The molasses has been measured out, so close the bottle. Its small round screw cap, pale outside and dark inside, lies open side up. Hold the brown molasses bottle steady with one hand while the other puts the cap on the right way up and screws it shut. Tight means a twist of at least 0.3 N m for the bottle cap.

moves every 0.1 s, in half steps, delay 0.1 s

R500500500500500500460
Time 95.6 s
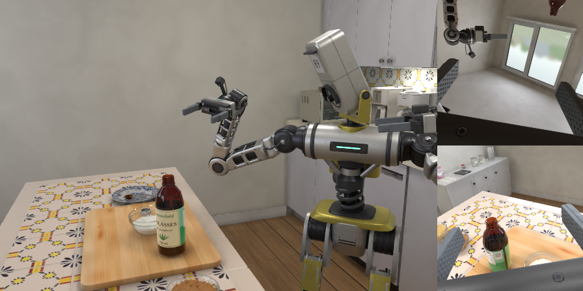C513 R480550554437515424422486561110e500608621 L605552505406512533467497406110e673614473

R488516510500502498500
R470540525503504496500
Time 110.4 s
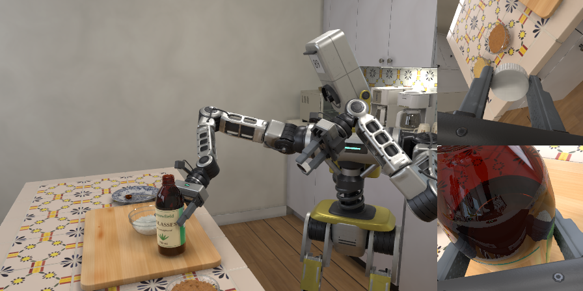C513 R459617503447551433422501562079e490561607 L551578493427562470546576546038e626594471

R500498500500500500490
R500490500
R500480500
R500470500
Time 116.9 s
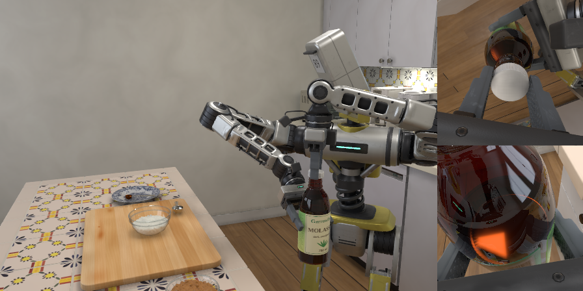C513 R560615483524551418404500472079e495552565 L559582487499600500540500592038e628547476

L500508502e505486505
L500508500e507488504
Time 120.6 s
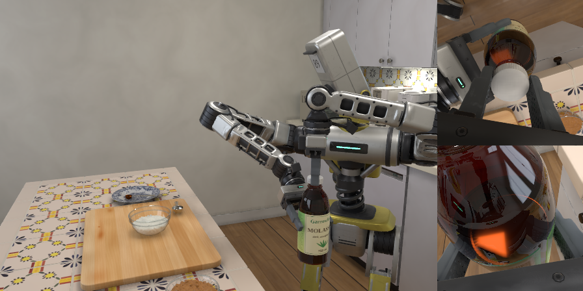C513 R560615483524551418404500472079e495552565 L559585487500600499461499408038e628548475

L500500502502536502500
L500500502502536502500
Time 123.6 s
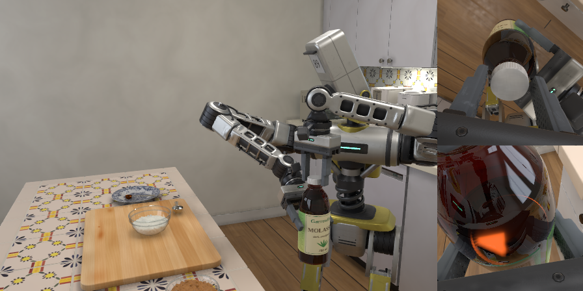C513 R560615483524551418404500472079e495552565 L559586487499600500431499573049e628549475

L500498502502470500500
L502500500
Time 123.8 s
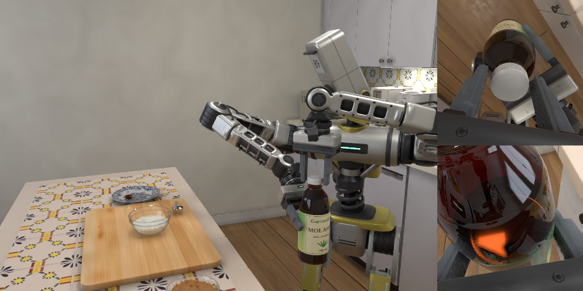C513 R560615483524551418404500472079e495552565 L559586487499600500416499554049e629547475

hold
hold
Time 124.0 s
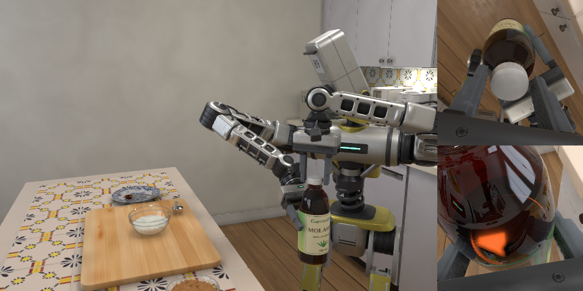C513 R560615483524551418404500472079e495552565 L559586487499600500414499551049e629547475

L500500502498502500460
L500500502500500500460
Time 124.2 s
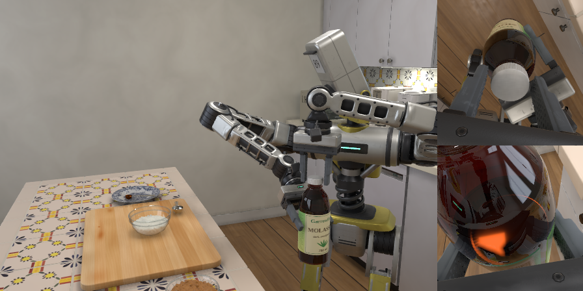C513 R560615483524551418404500472079e495552565 L559586487499600500414499551049e629547475

L502500502500500500461
hold
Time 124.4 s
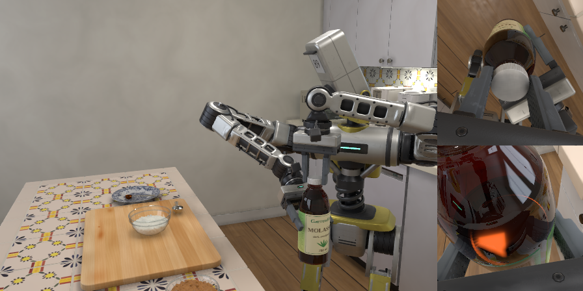C513 R560615483525551418404500472079e495552565 L559586487499600500414499551038e629547475

L502498502500516502500
L500500502500544500500
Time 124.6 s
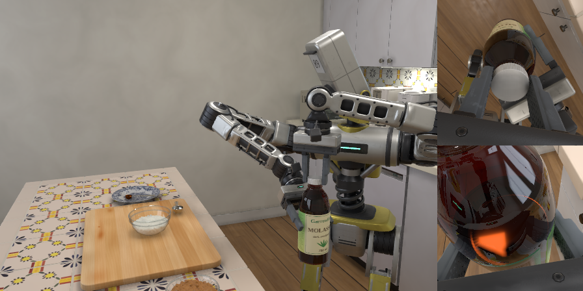C513 R560615483524551418404500472079e495552565 L559586487499600500414499551038e629547475

R500496502500500500500 L500500502500558500500
L500500502500554500500
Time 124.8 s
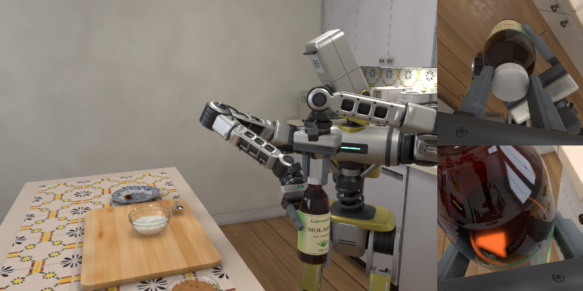C513 R560615483524551418404500472079e495552565 L559586487499600500422499563038e629548475

L502498500498544500500
L502500502500536500500
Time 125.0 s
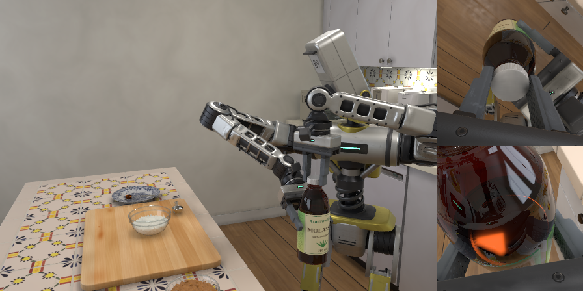C513 R560615483523551417404500473079e495552565 L559586487499600500436499577038e628549475

L502500500500530500500
L502500500498526500500
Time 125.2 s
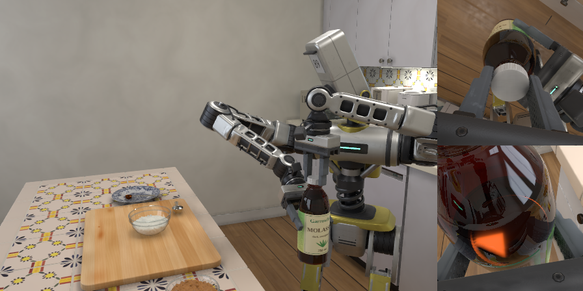C513 R560615483523551417404499473078e495552565 L559586487499600500446499584038e628550474

L502498500498522502500
R502494502 L502498502498518502500
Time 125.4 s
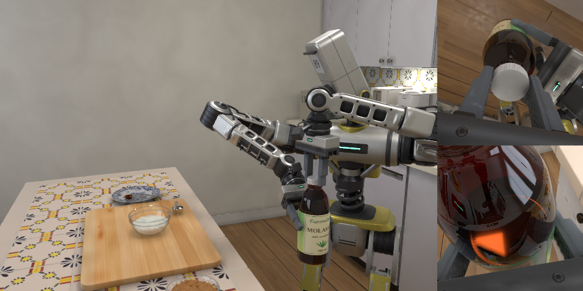C513 R560615483523552417404499473078e495552565 L559586487499600500453499589038e628550474

L500498500500512500500
L500498500500508500500
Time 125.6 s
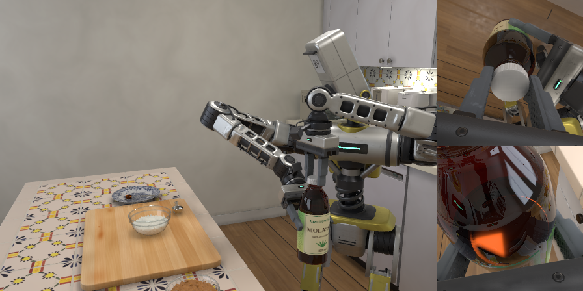C513 R560615483522551417404499473078e495552565 L559586487499600500458499591038e628551474

hold
hold
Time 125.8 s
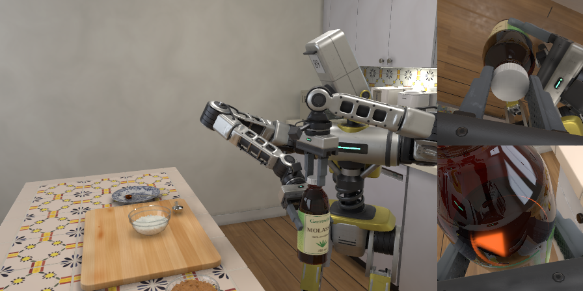C513 R560615483522552417404499473078e495552565 L559586487499600500460499592038e628551474

L502500502498504502527
hold
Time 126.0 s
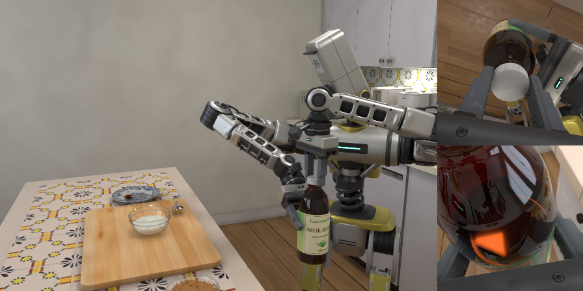C513 R560615483522551417404499473078e495552565 L559586487499600500460499592038e628551474

L500498500500502500500
L500498500
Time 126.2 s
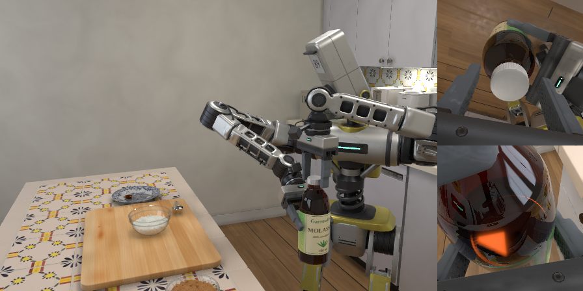C513 R560615483524551418404500472078e495552565 L559586487499600499461500592065e628551474

L502494502
L505470503500500502500e509474508
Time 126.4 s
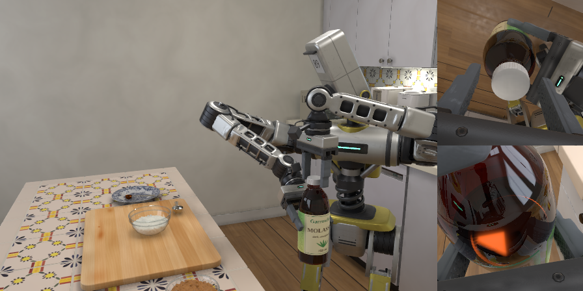C513 R560615483524551418404500472078e495552565 L559586487499600500461500592065e628551474

R497494504 L507444506497500505500e519450516
R478492506498504500500 L509442506491500516500e535454509
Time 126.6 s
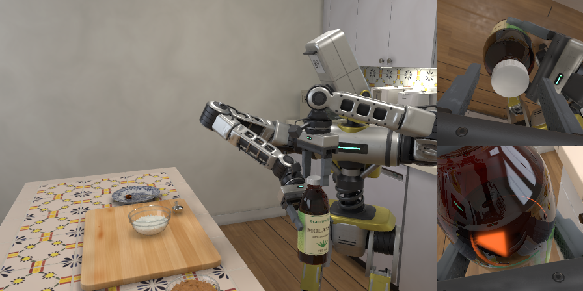C513 R560615483524551418404500472078e495552565 L559584487499600500462499592065e628549475

R455490511498510500500 L511456506487500526500e548474496
R424486513498516500500 L511470504485500532500e556486487
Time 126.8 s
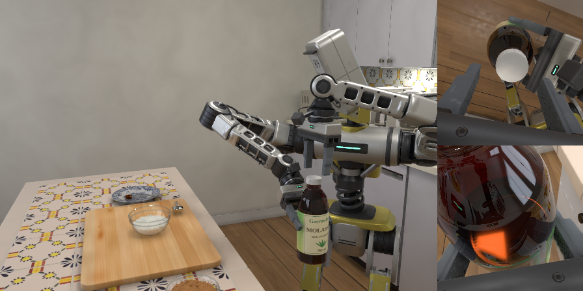C513 R557615484523551417404500474078e493552570 L560576488491599496462501592065e634542476

R403484517500522500500 L509476506485500532500
R392484519500524500500 L511480508485500532500
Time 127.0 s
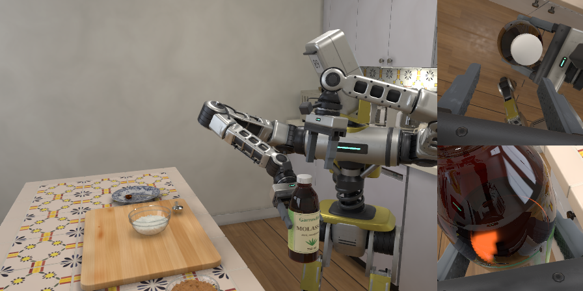C513 R551614485519551416403500478078e492552573 L561574488482598492461501592065e638542475

R392486521498524500500 L513484509485502532500
R392484519498524500500 L515486507485502532500e550512486
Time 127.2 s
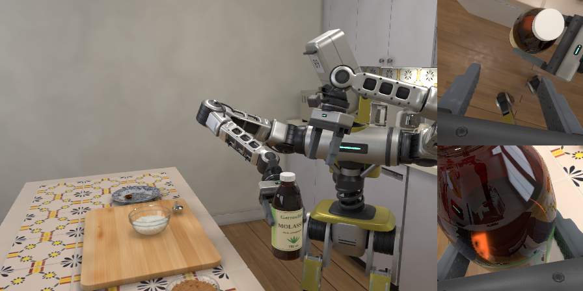C513 R539613487512552415401500486078e491552583 L562572489471595486461502592065e643541473

R392484519498526500500 L515486507485500532500e548514485
R392486519498526500500e498526569 L519488508486498530500
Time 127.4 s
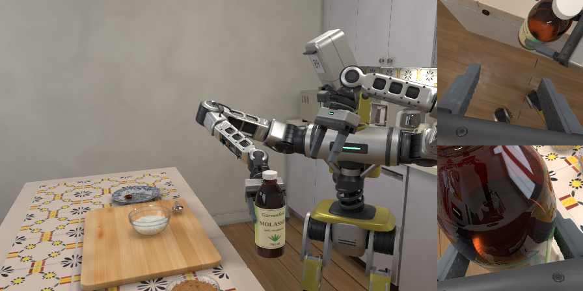C513 R528612489505552415400501495078e490554592 L564570490460590481462502592065e649542472

R390488520498526500500 L522490511485500532500
R389490522498526500500 L526494513485500532500
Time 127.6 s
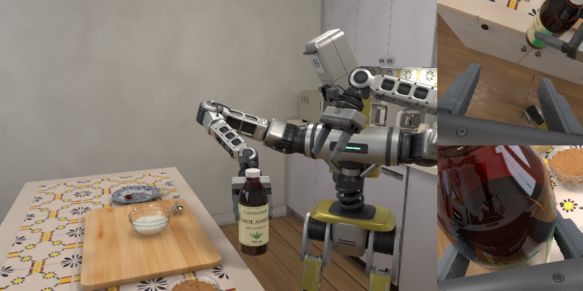C513 R516611491497551414400501504078e490556599 L565569490450583476461503592065e654543471

R392488521498526502500 L532496515486500530500
R392490521500528500500 L535500517487500526500
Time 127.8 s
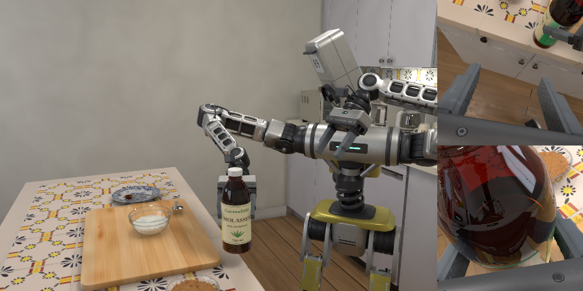C513 R504610493489551415401501514078e490559605 L568568492440575472461503592065e660544470

R391492523500530500500 L533502517490502520500
R391496523498532500500 L520502510
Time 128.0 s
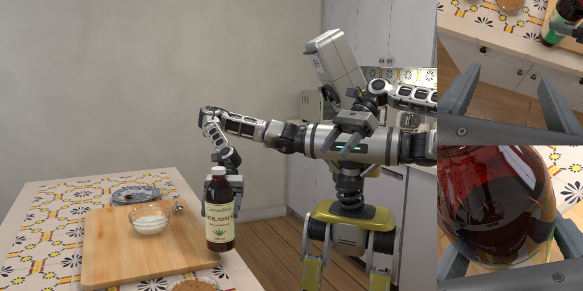C513 R490610496478552417404501526078e490562611 L572568494432566467460504592065e668547470

R393500523498534502500 L509500504500500502500
R398504522500534502500
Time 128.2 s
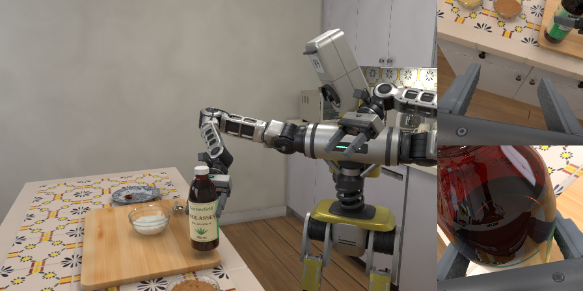C513 R481610498471552419406502535078e490563612 L574568495430563467461504592065e669547470

R410508520500534500500
R436510515498530500500
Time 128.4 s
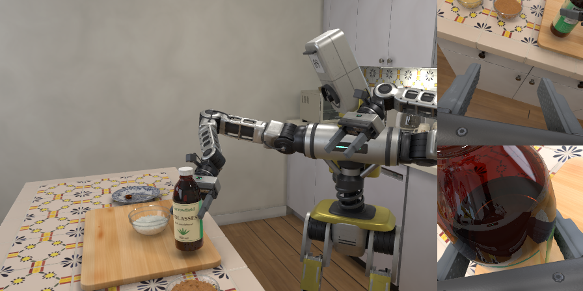C513 R467612501459552425413501549078e490564611 L574568495430564467460504592065e669547470

R463514511498522500500
R485516505500512500500
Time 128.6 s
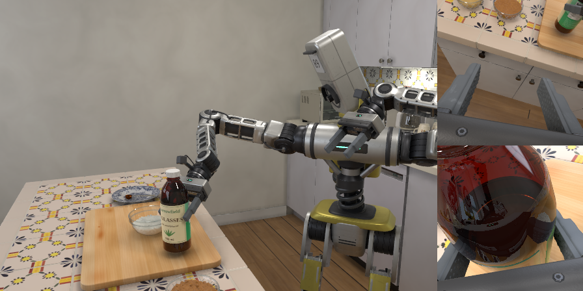C513 R462613502452552429417502556078e490564610 L574568495430564467460504592065e669547470

R494514501
R500510500500502502500
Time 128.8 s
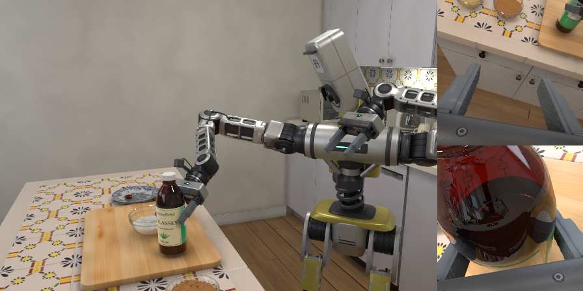C513 R459616502449552431420502561078e489564609 L574568495430564467460504592065e669547470

R502510502
hold
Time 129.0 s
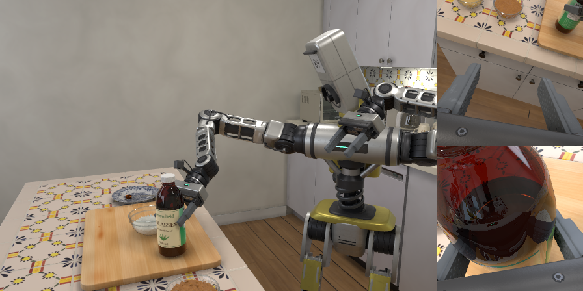C513 R459616502448551432421501561078e489564608 L574568495430564467460504592065e669547470

hold
hold
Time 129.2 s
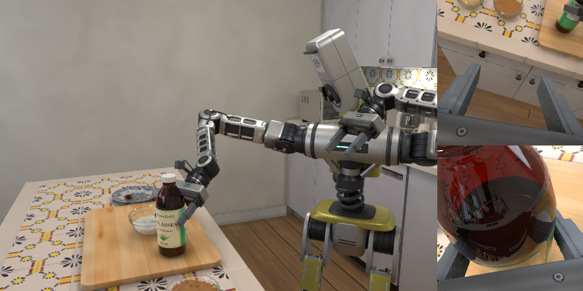C513 R459616502448552432421501561078e489564608 L574568495430564467460504592065e669547470

hold
L498500498
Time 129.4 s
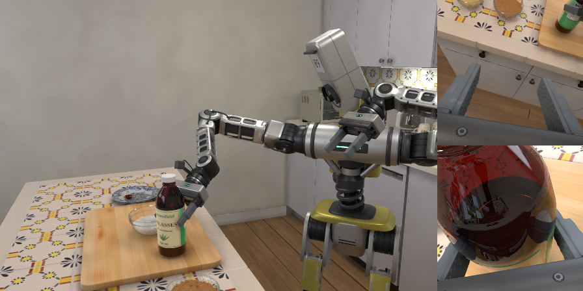C513 R459616502448551432421501561078e489564608 L574568495430564467460504592065e669547470

hold
hold
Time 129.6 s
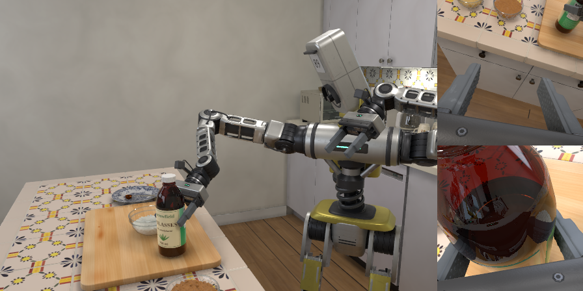C513 R459616502448552432421501561078e489564608 L574568495430564467461504592065e669547470

L498500500
hold
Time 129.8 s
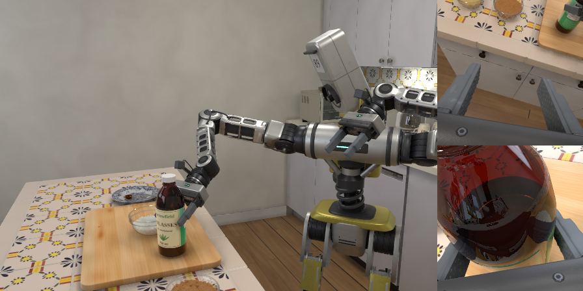C513 R459616502448552432421501561078e489564608 L574568494430564467460504592065e669547470

hold
R500496500
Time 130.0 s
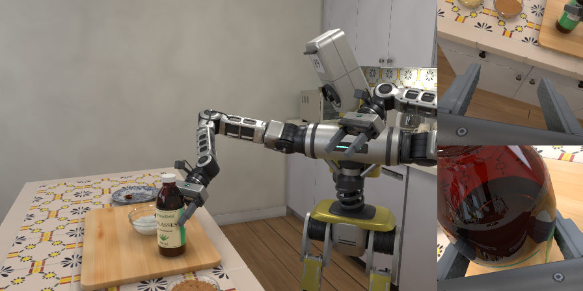C513 R459616502448552432421501561078e489564608 L574568494430564467460504592065e669547470

hold
hold
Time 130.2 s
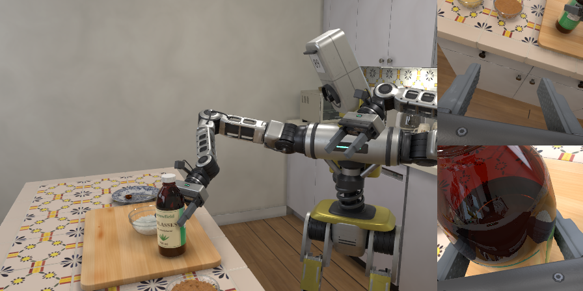C513 R459616502448552432421501561078e489564608 L574569494430564467460504592065e669547470

hold
hold
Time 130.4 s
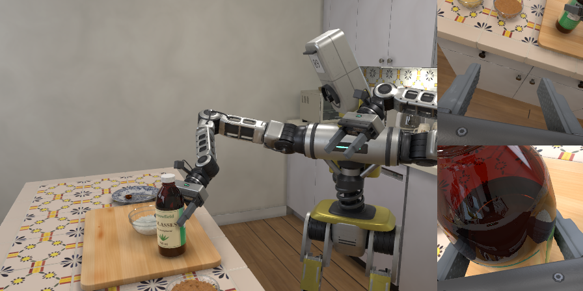C513 R459616502448552432421501561078e489564608 L574569494430564467460504592065e669547470

hold
R502496502
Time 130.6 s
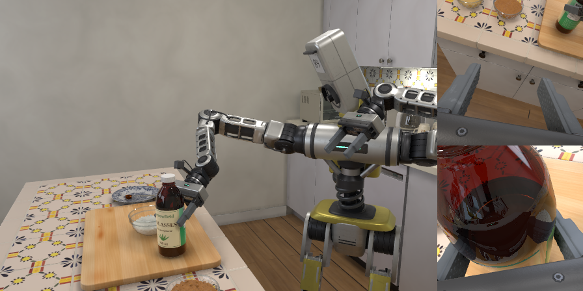C513 R459616502448552432421501561078e489564608 L574568494430564467460504592065e669547470

hold
hold
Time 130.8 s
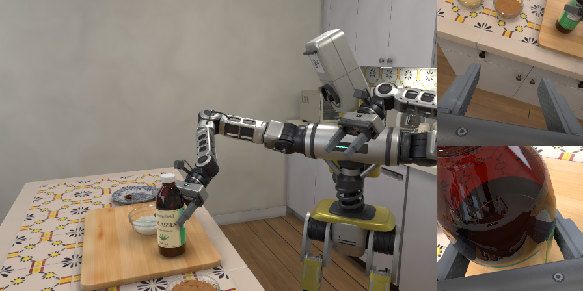C513 R459616502448552432421501561078e489564608 L574568494430564467460504592065e669547470

R502496500
R500500500500500500531
hold
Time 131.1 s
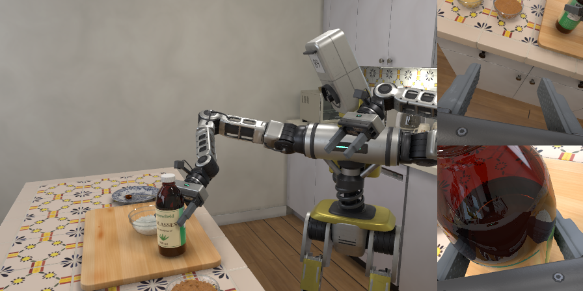C513 R459616502448552432421501561078e489564608 L574568494430564467460504592065e669547470

R500500500500500500500
hold
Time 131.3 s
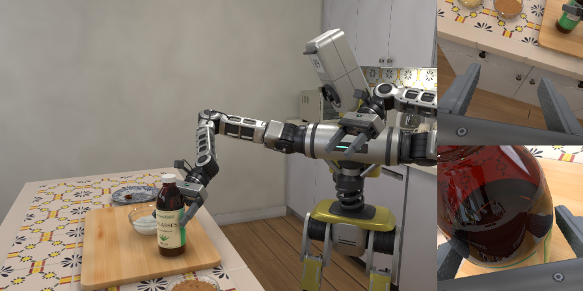C513 R459616502448551432421501561109e489564608 L574568494430564467460504592065e669547470

R506504509
R524504533
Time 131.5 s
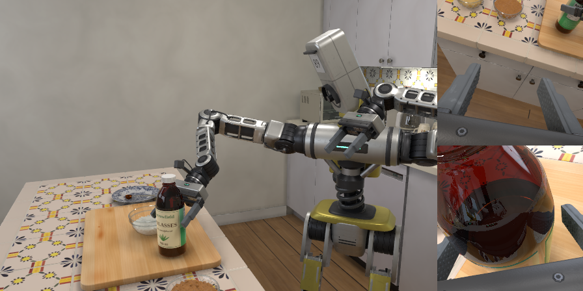C513 R459616502448552432421501561109e489564608 L574568494430564467460504592065e669547470

R540498555
R551486568 L500498502
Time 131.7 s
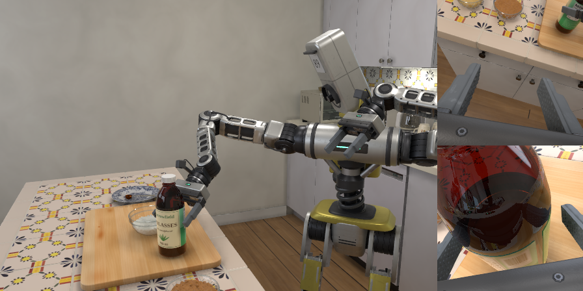C513 R461617505448552432421501561109e490567612 L574569494430564467461504592065e669547470

R553474568e544642583
R549466561e547614559
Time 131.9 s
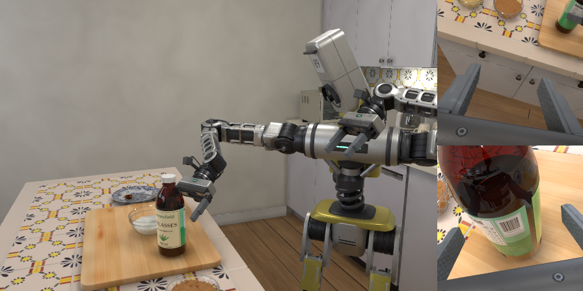C513 R468614514448552432421502561109e495587625 L574568494430564467461504592065e669547470

R536472552e539572539
R519482528
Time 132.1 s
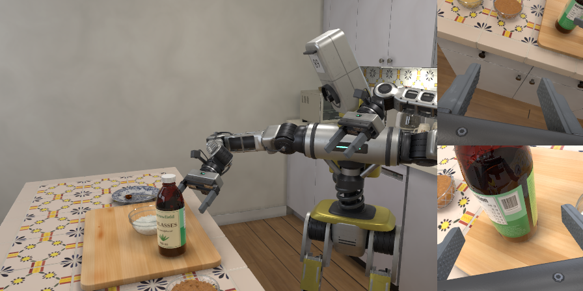C513 R472612519448552432421501561109e498592628 L574568495430564467461504592065e669547470

hold
hold
